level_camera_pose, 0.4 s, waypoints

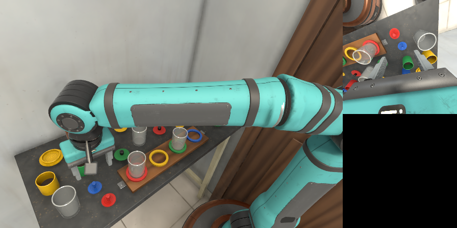R -160 467 306, -4 100 6, -80 1 -60, 74. Camera 613, 7 63 77, 99 -12 0
R460617327496600506420501440074

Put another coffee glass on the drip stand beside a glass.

R442624313500600500424500435074
